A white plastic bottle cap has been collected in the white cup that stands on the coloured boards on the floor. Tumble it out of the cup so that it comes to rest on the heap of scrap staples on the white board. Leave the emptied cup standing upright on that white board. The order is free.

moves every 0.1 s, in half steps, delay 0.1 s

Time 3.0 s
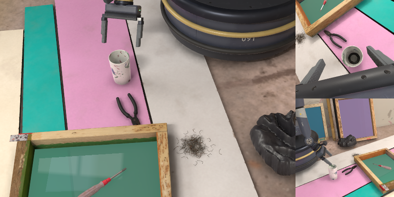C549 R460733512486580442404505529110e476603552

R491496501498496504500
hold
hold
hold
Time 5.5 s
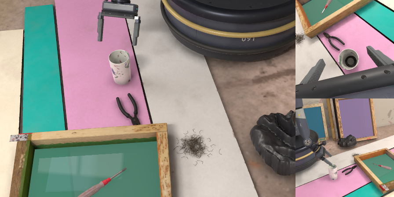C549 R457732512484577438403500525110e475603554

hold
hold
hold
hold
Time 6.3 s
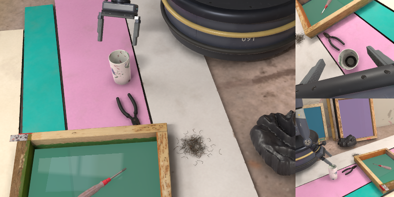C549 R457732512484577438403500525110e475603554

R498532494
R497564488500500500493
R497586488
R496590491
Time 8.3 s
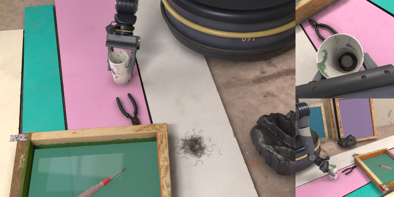C549 R456763510484577438403500525067e471634550

hold
hold
hold
hold
hold
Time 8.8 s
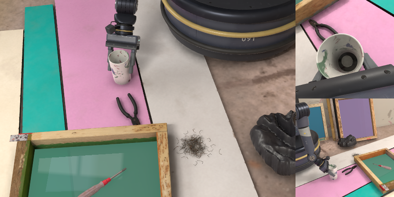C549 R456763510484577438403500525067e471634550

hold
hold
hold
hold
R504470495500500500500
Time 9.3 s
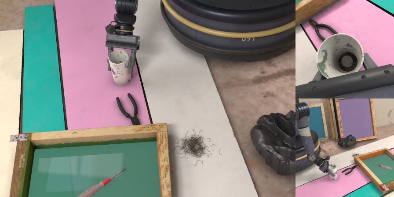C549 R456763510484577438403500525067e471634550

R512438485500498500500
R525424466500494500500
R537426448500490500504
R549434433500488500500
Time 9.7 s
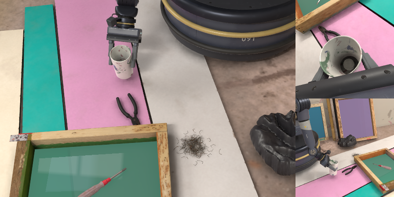C549 R460751505486577437403500522069e473624547

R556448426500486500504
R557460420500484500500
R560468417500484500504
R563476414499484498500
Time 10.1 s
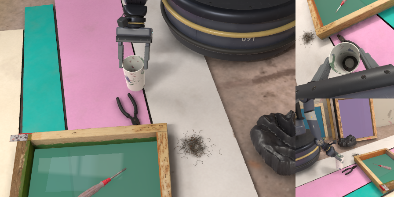C549 R472740488492577437401499512071e483612535

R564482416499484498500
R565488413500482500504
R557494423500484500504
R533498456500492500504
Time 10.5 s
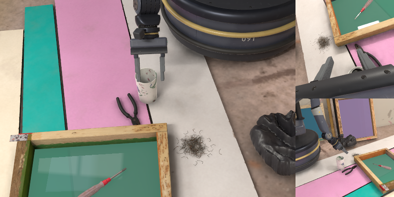C549 R486736470500577436400500499059e496609523

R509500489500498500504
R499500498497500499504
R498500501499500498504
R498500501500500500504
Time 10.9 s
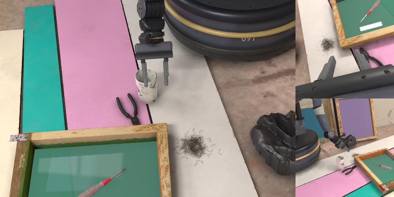C549 R489736466502577436400500497051e499609520

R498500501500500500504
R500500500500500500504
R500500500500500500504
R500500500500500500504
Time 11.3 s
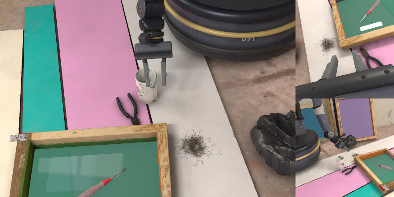C549 R489736466502577436400500497035e499609520

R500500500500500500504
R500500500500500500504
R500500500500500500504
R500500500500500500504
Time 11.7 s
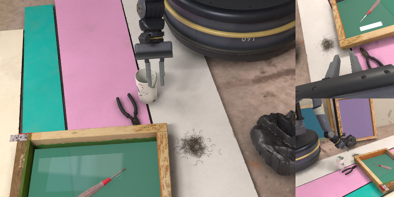C549 R489736466502577436400500497023e499609520

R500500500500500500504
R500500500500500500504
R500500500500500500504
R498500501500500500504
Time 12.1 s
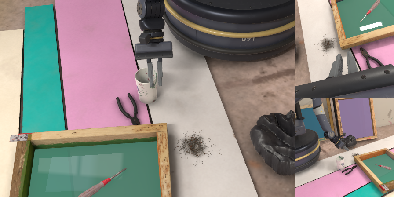C549 R489736466502577436400500497011e499609520

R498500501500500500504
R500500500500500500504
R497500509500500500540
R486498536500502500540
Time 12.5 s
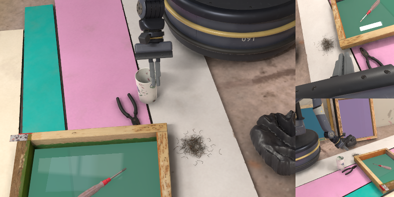C549 R489736466502577436400500497003e499609520

R475498563499506498540
R469498579499508498540
R470504581500508500540
R476514564500508500540
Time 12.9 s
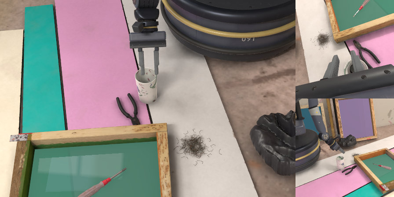C549 R483736480499576436400500501037e493608526

R484520544500508500540
R491512523502504499540
R497504507500500500540
R500500500500500500540
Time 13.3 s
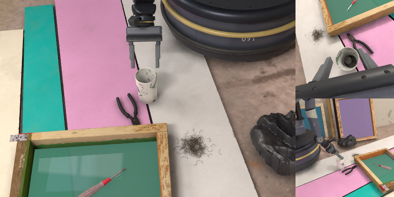C549 R480739488497577436400500505073e487609531

R500500500500500500533
hold
hold
hold
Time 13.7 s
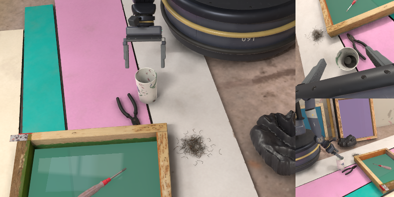C549 R480739488497576436400500505109e487609532

R501526494
R501552490500500500493
R501568490
R497574492500500500493
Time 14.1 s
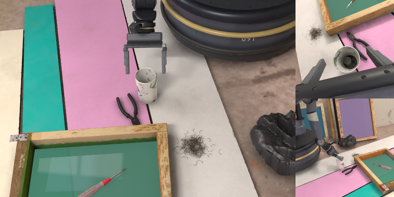C549 R480746487497576436400500505103e487615530

R499570496500500500493
R500560500500502500493
R500546500500502500495
R500536500
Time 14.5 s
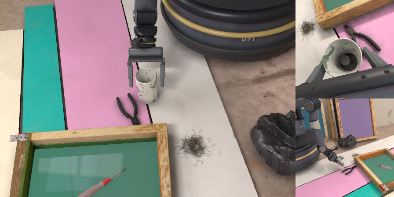C549 R480760486496577436400500506091e486630528

R500518500
hold
hold
R500500500500500500493
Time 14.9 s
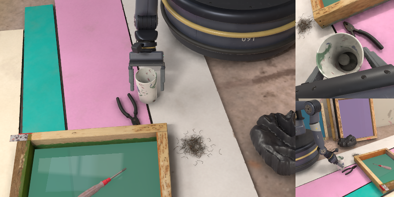C549 R480764486496576436400500506091e486634528

hold
R500500500500500500493
hold
R500500500500500500493
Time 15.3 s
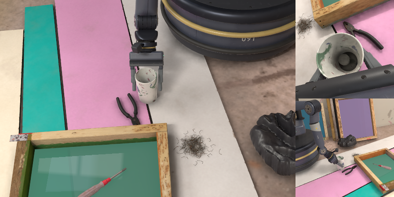C549 R480764486496577436400500506077e486634528

hold
R500500500500500500493
hold
hold
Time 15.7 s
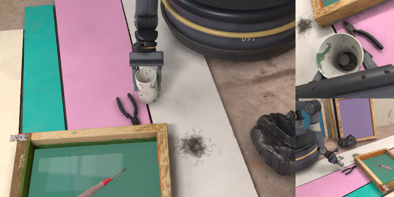C549 R480764486496577436400500506067e486634528

R500500500500500500493
hold
R498500501500500500504
hold
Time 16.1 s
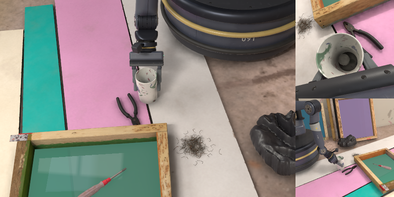C549 R480764486496577436400500506067e486634528

hold
hold
hold
hold
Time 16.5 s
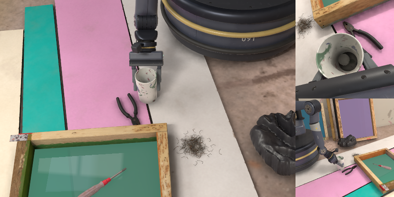C549 R480764486496577436400500506067e486634528

hold
hold
hold
hold
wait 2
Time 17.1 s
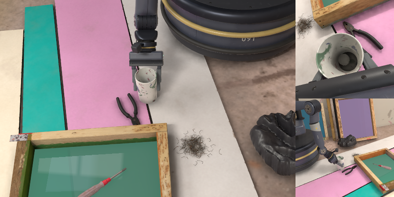C549 R480764486496577436400500506067e486634528

hold
hold
R504470495500498500500
R507438488
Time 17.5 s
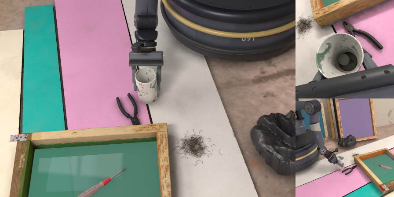C549 R480764486496577436400500506067e486634528

R515422473500496500500
R527422458500494500500
R536428442500490500500
R542438430500488500500
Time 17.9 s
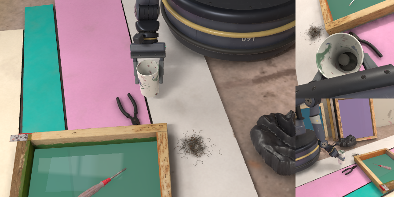C549 R483748481498577436400500503067e490619525

R548454422500488500500
R552466417499488498500
R552480417499486498500
R553490414500486500500
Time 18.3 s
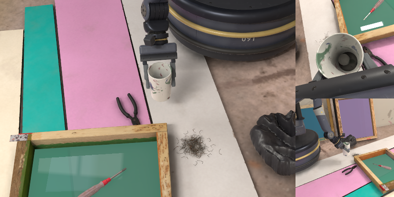C549 R494738464504577436400500494067e502610518

R555500413500488500500
R553510414500488500500
R551522418499490498500
R550534420499494496500
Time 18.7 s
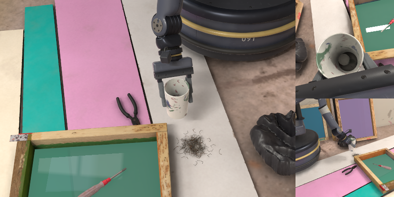C549 R506738445510577437401500484067e513614510

R545546427501506490500
R537552434502516482500
R532552447504524478500
R522546461503530476500
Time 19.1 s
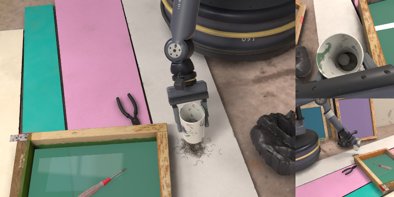C549 R516747429514577438401508487067e521628505

R510528479506538469500
R501508494508548461500
R498498501509560453500
R500500500511568444500
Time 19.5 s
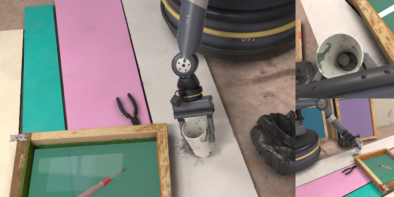C549 R519753424514577437406530516067e524637504

R500500500511570442500
R498500501513570441500
R498498501511564449500
R500498500508550458500
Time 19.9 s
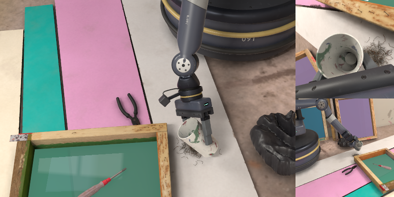C549 R519754424514577437446559560067e524637504

R500498500505530475500
hold
hold
hold
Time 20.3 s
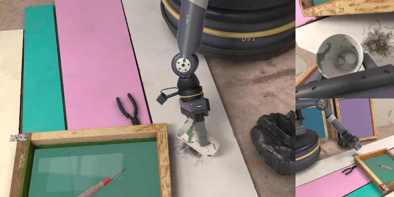C549 R519753424514577437475564573067e524637504

R500500500503518483500
R500500500506538469500
R500500500508550458500
R500498500509556453500
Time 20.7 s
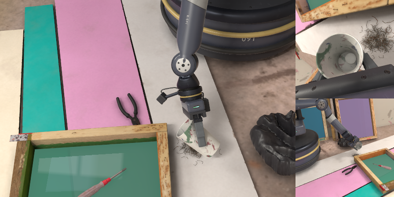C549 R519754424514577437492564576067e524637504

R500498500511558452500
R500498500511560452500
R500498500511560452500
R500500500511560452500
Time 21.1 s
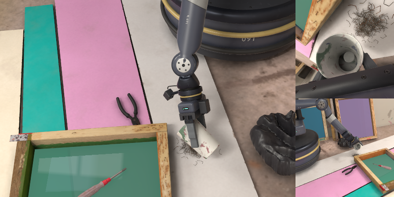C549 R519753424514577437546551573067e524637504

R500500500509552456500
R501502502504542463500
R505512504494524473500
R508524504481508482500
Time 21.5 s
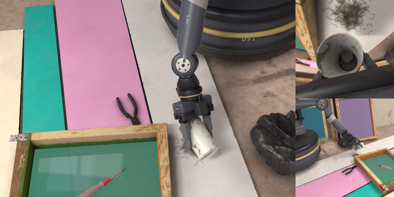C549 R519754424514577437581527552067e524637504

R506530501472500487500
R504530499469500487500
R502526499473500489500
R502520499477500491500
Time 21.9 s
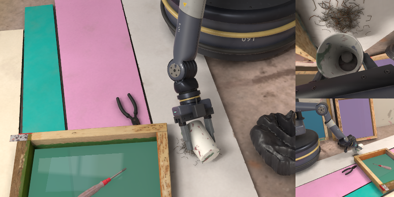C549 R521760425521562424588522542067e521648506

R501508502480500492500
R499498506482500491500
R498492504486500493500
R501494494492500496500
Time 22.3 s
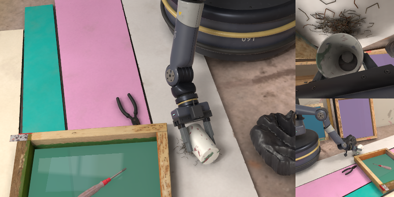C549 R521762425524548416590522539067e520657509

R518498462496500498500
R532500433
R526498449
R508498483
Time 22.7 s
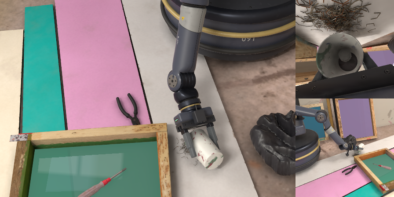C549 R524761419525544414590522538067e523663509

hold
hold
hold
hold
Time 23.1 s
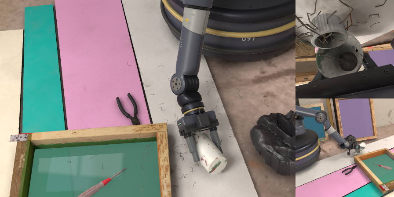C549 R525760415525544414590522538067e525664509

hold
hold
hold
hold
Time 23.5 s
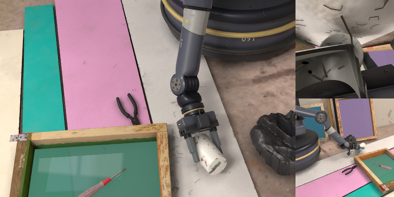C549 R525761415525544414590522538067e525664509

hold
hold
hold
hold
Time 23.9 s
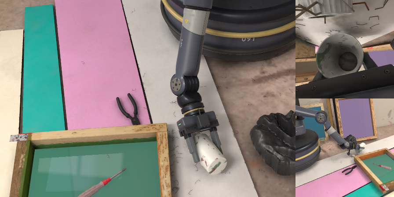C549 R525761415525545414590522538067e525664509

hold
hold
hold
hold
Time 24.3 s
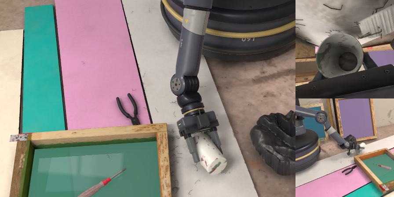C549 R525761415525545414590522538067e525664509

hold
hold
hold
hold
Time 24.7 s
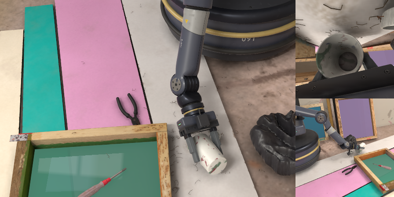C549 R525761415525545414590522538067e525664509

hold
hold
hold
hold
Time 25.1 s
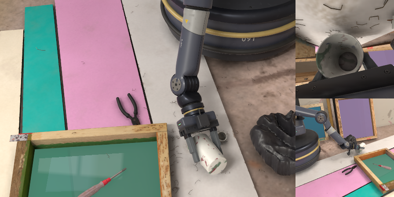C549 R525761415525545414590522538067e525664509

hold
hold
hold
hold
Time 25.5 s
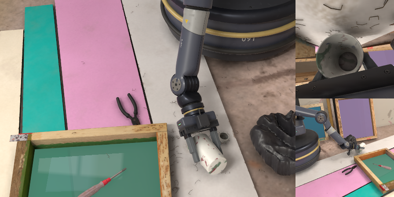C549 R525761415525545414590522538067e525664509

hold
hold
hold
hold
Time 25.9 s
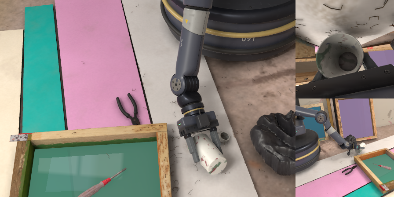C549 R525761415525545414590522538067e525664509

hold
hold
hold
hold
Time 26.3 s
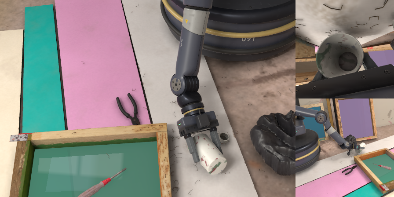C549 R525761415525545414590522538067e525664509

hold
hold
hold
hold
